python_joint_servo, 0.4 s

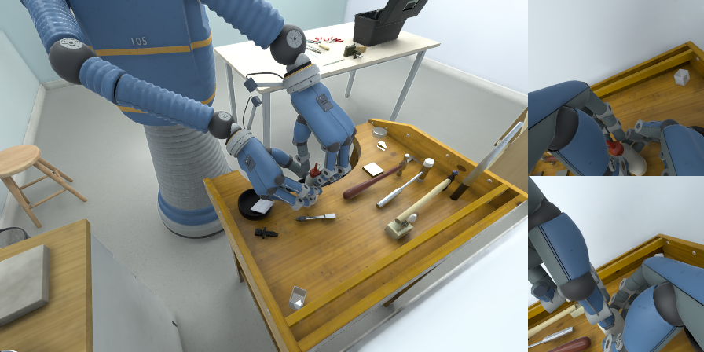R joints 74 -23 67 53 7 32 -16, 670 528 303, 6 86 -51, 100 -7 1, 35, tips 27 42 198, 41 103 200, 11 104 199, -19 69 90. L joints 116 -23 -50 111 -61 32 112, 667 534 363, 0 0 -100, -78 -63 0, 29, tips 26 -47 198, 42 -101 199, 11 -102 200, -19 -65 106. Torso joints 324. Camera 1114 358 826, -69 6 -72, 10 100 -1
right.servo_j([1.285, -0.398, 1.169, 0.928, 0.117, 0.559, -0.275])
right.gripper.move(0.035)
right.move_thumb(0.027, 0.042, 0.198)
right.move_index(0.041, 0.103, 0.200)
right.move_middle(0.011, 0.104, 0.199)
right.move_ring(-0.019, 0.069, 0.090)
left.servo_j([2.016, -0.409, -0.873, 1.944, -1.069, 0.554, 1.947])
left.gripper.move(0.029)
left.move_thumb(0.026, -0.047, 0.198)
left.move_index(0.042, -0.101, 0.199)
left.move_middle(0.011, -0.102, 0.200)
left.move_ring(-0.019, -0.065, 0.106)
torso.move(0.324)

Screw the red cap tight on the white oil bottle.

right.servo_j([1.280, -0.401, 1.166, 0.919, 0.123, 0.554, -0.277])
right.gripper.move(0.020)
right.move_thumb(0.028, 0.077, 0.188)
right.move_index(0.039, 0.086, 0.194)
right.move_middle(0.010, 0.087, 0.193)
right.move_ring(-0.019, 0.069, 0.091)
left.servo_j([2.043, -0.410, -0.831, 1.932, -1.145, 0.459, 2.085])
left.gripper.move(0.028)
left.move_thumb(0.027, -0.047, 0.198)
